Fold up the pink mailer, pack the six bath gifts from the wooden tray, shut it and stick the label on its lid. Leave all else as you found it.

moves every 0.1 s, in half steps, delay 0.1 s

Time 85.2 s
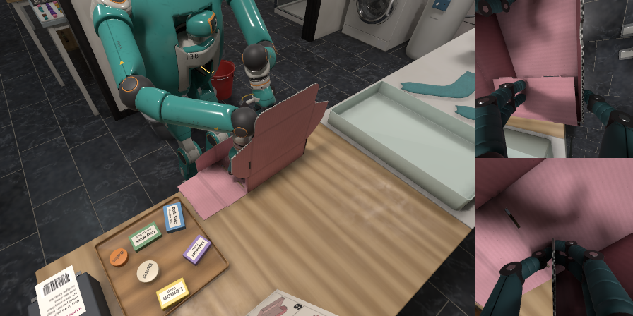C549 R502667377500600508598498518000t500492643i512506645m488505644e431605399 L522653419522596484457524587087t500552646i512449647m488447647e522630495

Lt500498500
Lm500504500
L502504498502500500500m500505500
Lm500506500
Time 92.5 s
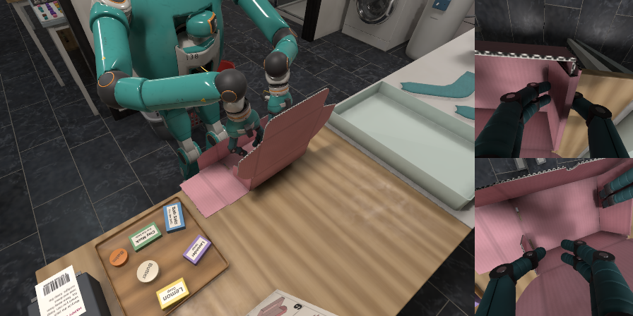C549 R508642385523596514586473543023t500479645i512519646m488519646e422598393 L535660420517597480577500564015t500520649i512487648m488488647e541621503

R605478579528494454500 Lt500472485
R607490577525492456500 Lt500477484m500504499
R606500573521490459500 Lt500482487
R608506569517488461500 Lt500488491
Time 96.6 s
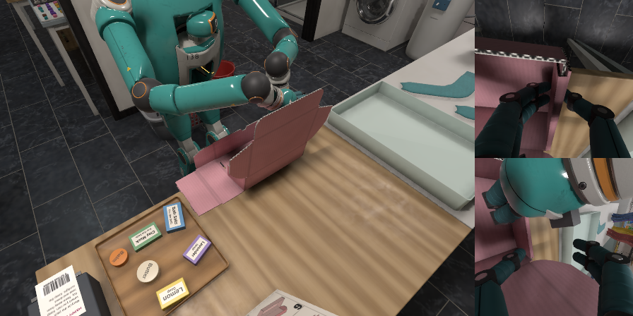C549 R544637410560571538555430545073t500447644i512537646m488537646e435609401 L535661420517597480577500564013t500517645i512488647m488487648e541621503

R364500429472504536500 L500454500
R376500443472504534500 L500442500i500499500
R378504457472502534500t500501500 L496438499
R377508467472504534500e431462481 L489440495e512458482
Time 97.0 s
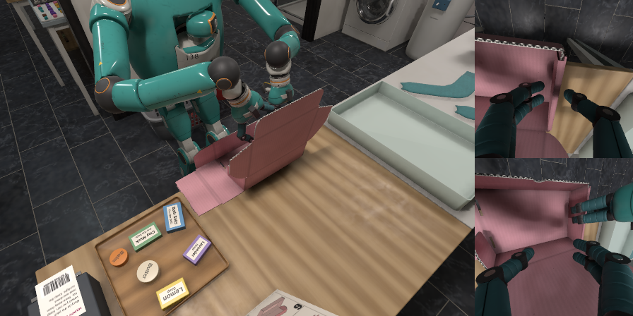C549 R511635392538591515573461556060t500461646i512538646m488538646e417601392 L535651420517597480577500564029t500524645i512477647m488477647e543617501

R382510477474504532500 L481450490e514452480
R395510485478502529500 L477464491e508458483
R418512492483502522500 L485484496e503480492
R441504494486502516500
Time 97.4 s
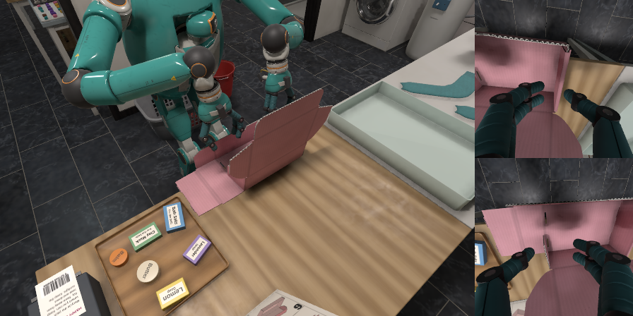C549 R485637386516599495580490559060t500461646i512538646m488538646e402594389 L531640419517597480577500564030t500524645i512477646m488477647e545608498

R467506498
R492502499499500504500
R500502500
hold
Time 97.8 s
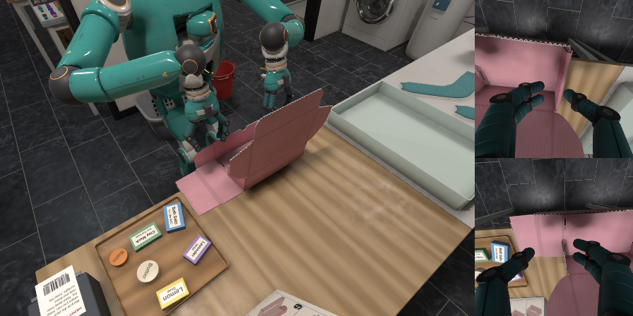C549 R477638385509599489581499559060t500461646i512538646m488538646e397593389 L531639419517597480577500564030t500524645i512477646m488477647e545607497

hold
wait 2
R500502502 L498500502
hold
hold
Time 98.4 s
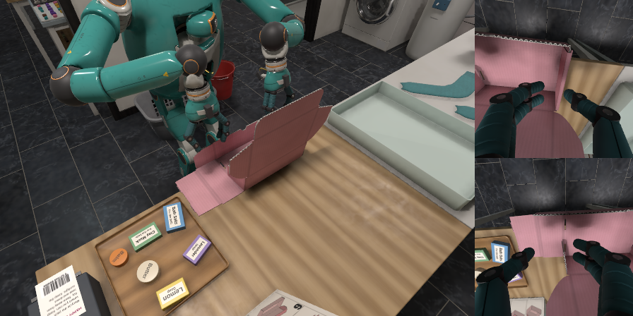C549 R477638385508599489581500559060t500461646i512538646m488538646e398593389 L530639419517597480577500564030t500524645i512477646m488477647e545607497

hold
B501499495
B504496481
B507493464
B509492454
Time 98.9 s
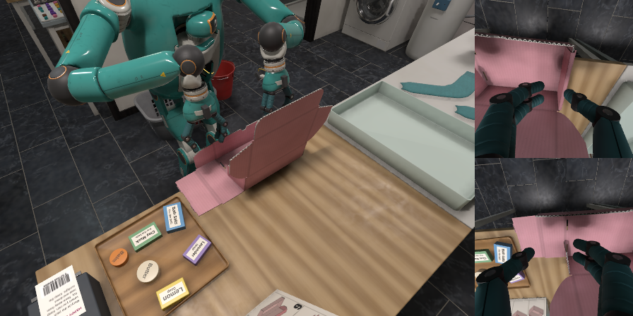C549 R475638385508599489581500558060t500461646i512538646m488538646e395593389 L529639418516597480578500563030t500524645i512477646m488477647e544607494

B508492455
B506494467
B503497485
hold
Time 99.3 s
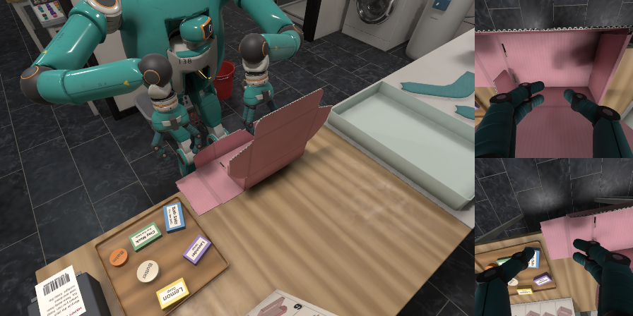C549 R456638375506599488589500546060t500461646i512538646m488538646e378593391 L514639400513597478586500551030t500524645i512477646m488477647e540607476

hold
hold
hold
hold
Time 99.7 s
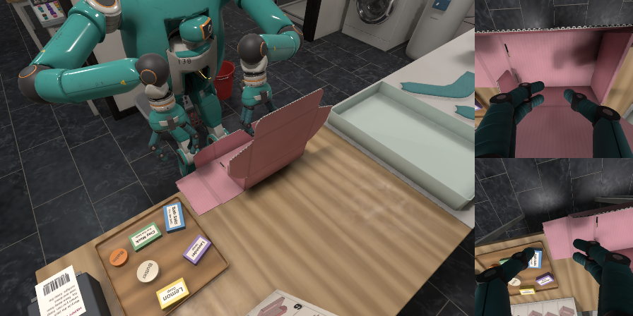C549 R456638375506599488589500546060t500461646i512538646m488538646e378593391 L514639400513597478586500551030t500524645i512477646m488477647e540607475

R499504520500498498500 L525508507497498506500t500495500i500505500m500505500
R497510543502494498500 L548520514492494515500
R496522563501490496500 L559538519485490526500m500505500
R495534571503486494500 L552554513482488531500t500495500i500505500m500505500
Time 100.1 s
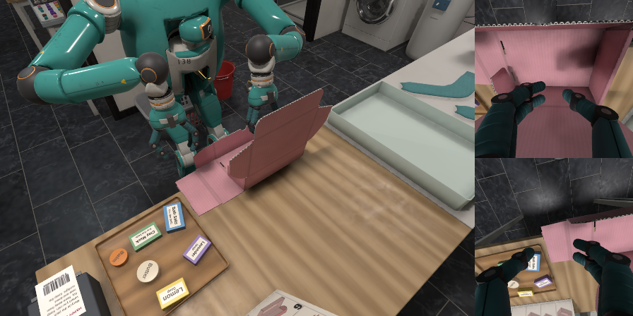C549 R455639379508599488588499548060t500461646i512538646m488538646e377594391 L519641401508597475585506553023t500521645i512480646m488480647e544610480

R496550561503484494500 L522578499489492522500t500495500i500505500m500505500
R498562545503484494500 L490592487495496509500i500505500m500505500
R501570522503490496500 L485588490t500495500i500505500m500505500
R504568503 L494570497t500495500i500505500m500505500
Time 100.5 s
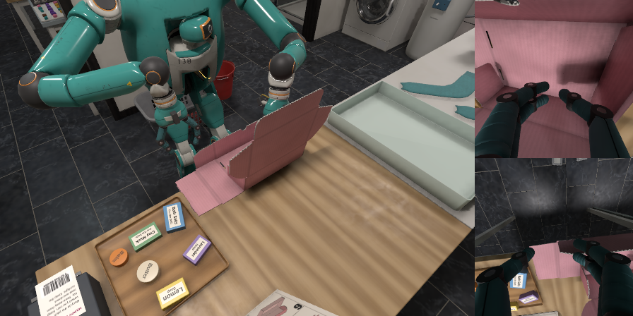C549 R455650393514599491582494557060t500461646i512538646m488538646e372600394 L524657401495594467579524557013t500516645i512486647m488485647e546621490

R507556495 L500546500t500496499i500503499m500503499
R507542491 L498528502t500490496i500509497m500509497
R509524475 Lt500486494i500514494m500514494
R514506456 Lt500491496i500511496m500510496
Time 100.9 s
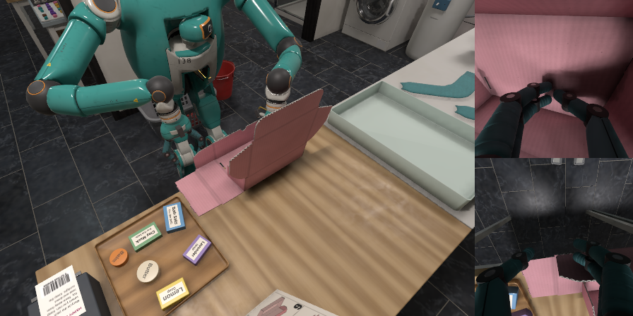C549 R456662393514599492581493558060t500461646i512538646m488538646e372606396 L524666401495594466579525557000t500507642i512489646m488491646e544625492

R526494448
R538490449500500500500 Lt500509505i500496504m500495503
R553490459502500500500
R563494474m500500501 L503520508t500508504i500495505m500495502
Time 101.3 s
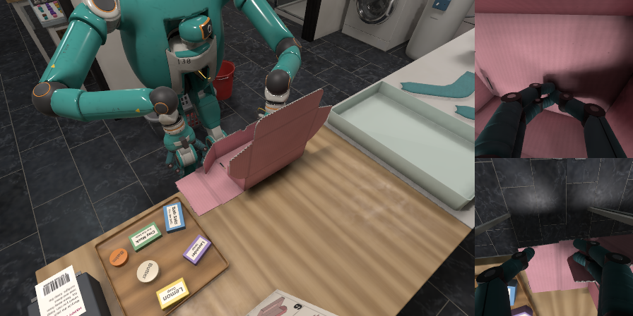C549 R461662382514599493581493558060t500461646i512538646m488538646e378606395 L523666400495594465579525556000t500503641i512493643m488495645e544625492

R567496491502500502500 Lt500508504
R568498507502500504500 Lt500509504i500494505m500499500
R566500524509500507500 Lt500510504
R559500535516500512500 Lt500511504i500493505
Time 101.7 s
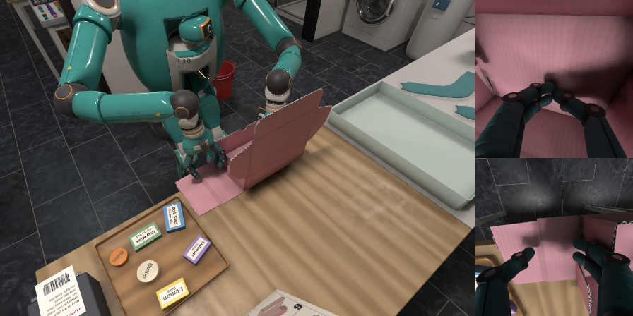C549 R475662380512599495581493559059t500461646i512537646m488538647e393607393 L523666400494594465579525556000t500505643i512493645m488490647e544625492

R544502543516498512500 Lt500512505i500492505
R528504549513498510500 Lt500513505
R514502543509500507500 Lt500513505i500491505
R506500528504500503500 Lt500514505i500490505
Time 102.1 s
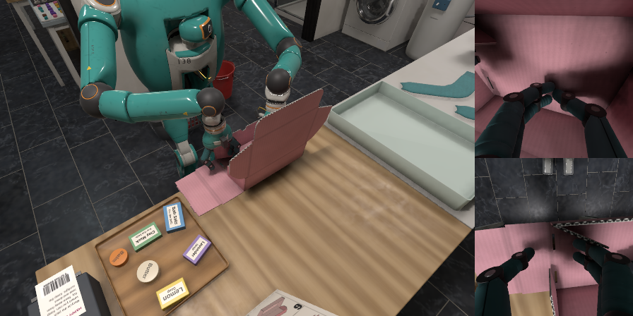C549 R484662390504600507581493559059t500461646i512537646m488538647e407608395 L523665400494594465579526556000t500506644i512493646m488490647e544625492

R502500512 Lt500515505
R502498502 Lt500516505i500489505
R503482494i500502500 Lt500517506i500488505
R505464489
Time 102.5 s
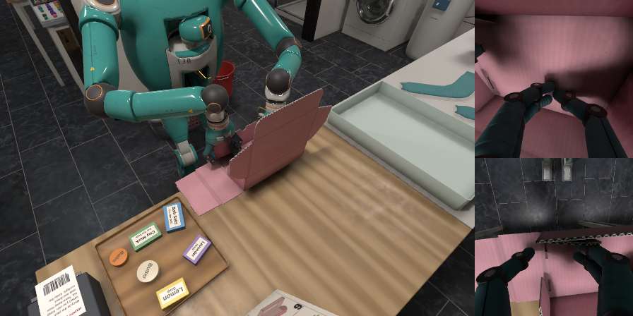C549 R485662394502600509581493558060t500461646i512537646m488538647e408608395 L523665400494594465579525556000t500507644i512494646m488490647e544625492

R501446490494500497500 Lt500518506i500487505
R487438492485500494500 Lt500519506i500486505
R448436489472502489500i500500501
R409446485462502487500 Lt500520506i500485505
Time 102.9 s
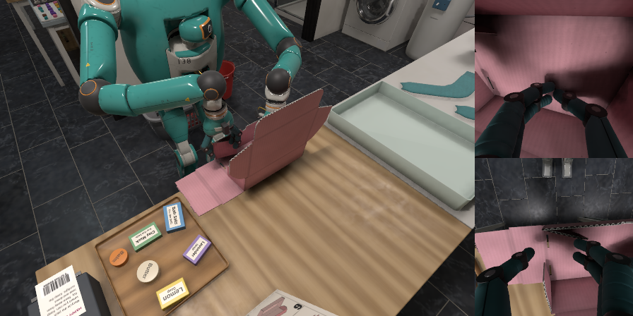C549 R484651392505600503581494559060t500461646i512539646m488538647e406604393 L523665400494594465579525556000t500507644i512493646m488490647e544625492

R391478480459502481500i500499500 Lt500521507
R390514476463500479500
R394544473467500476500 Lt500521506
R403564466466500474500 Lt500522506i500496501
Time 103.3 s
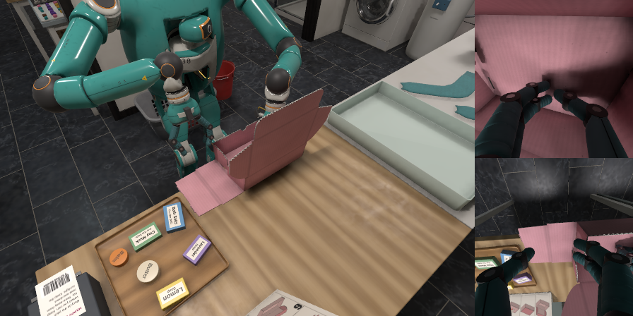C549 R462646387519595474581500558060t500461646i512538647m488538647e377600393 L523665400495594465579525556004t500508644i512484650m488490647e544625492

R425580467464500474500 Li500499500
R454586472464500474500 Li500501499
R472590483467500476500 Li500505498
R479588495469500478500 Lt500521507i500507498
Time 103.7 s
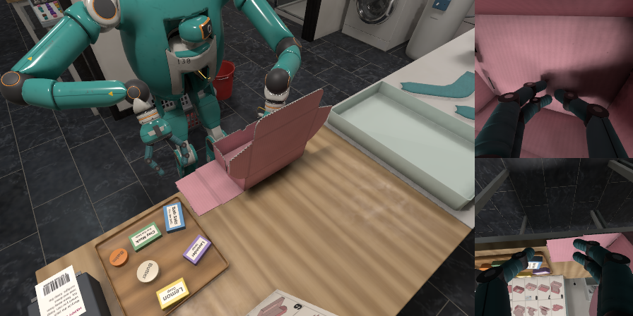C549 R445662380536579450581500558060t500461646i512538647m488538647e350605405 L522665400495594465579525556006t500509644i512481650m488490647e544625492

R490574497475500481500e476560549 Li500507498
R499556494482500486500 Li500506498
R503534494
hold
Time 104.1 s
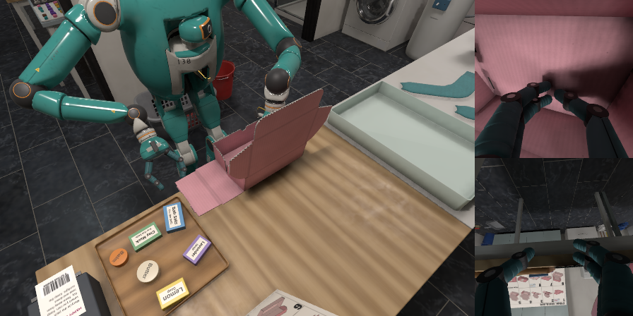C549 R442678379546563437581500559060t500461646i512538647m488538647e344617416 L522665400495594465579525556002t500509644i512488648m488490647e544625492

R502504498
hold
hold
hold
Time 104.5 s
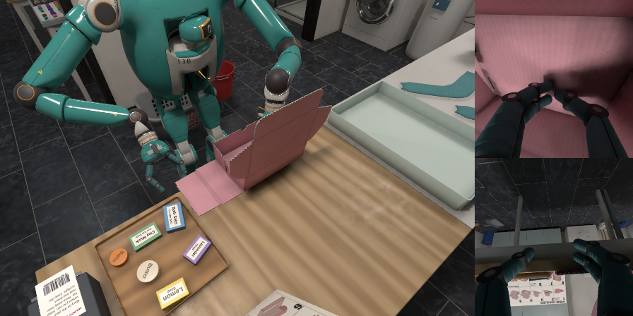C549 R442680379546562436581500559060t500461646i512538647m488538647e344618417 L522665400495594465579525556001t500509644i512490647m488490647e544625492

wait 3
R504502487494500497500
R509502477489500491500
R518504467484500488500
R529504458478500485500
